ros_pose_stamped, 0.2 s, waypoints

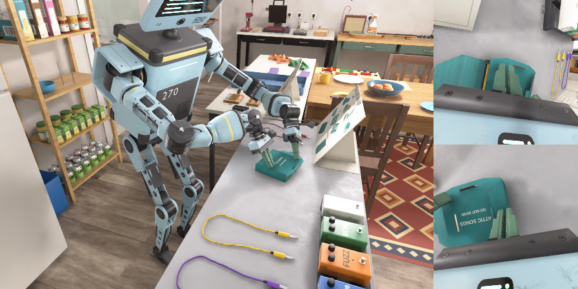R 561 45 60, 50 3 -87, -1 -100 -4, 4. L 624 173 53, 48 -49 -72, 0 -82 57, 5. Base. Camera 964 -875 716, -51 70 -50, 80 60 0
right_pose: {position: {x: 0.5612, y: 0.0447, z: 0.0597}, orientation: {x: -0.966, y: 0.013, z: -0.257, w: 0.020}}
right_gripper: {position: 0.0044}
left_pose: {position: {x: 0.6244, y: 0.1727, z: 0.0526}, orientation: {x: 0.925, y: 0.075, z: 0.238, w: 0.287}}
left_gripper: {position: 0.0050}
base: {forward: 0.0000, left: 0.0000, turn_left: 0.000}

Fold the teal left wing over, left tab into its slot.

right_pose: {position: {x: 0.5620, y: 0.0423, z: 0.0582}, orientation: {x: -0.967, y: 0.013, z: -0.252, w: 0.021}}
right_gripper: {position: 0.0075}
left_pose: {position: {x: 0.6229, y: 0.1717, z: 0.0457}, orientation: {x: 0.927, y: 0.076, z: 0.232, w: 0.285}}
left_gripper: {position: 0.0078}
base: {forward: 0.0001, left: 0.0001, turn_left: 0.000}
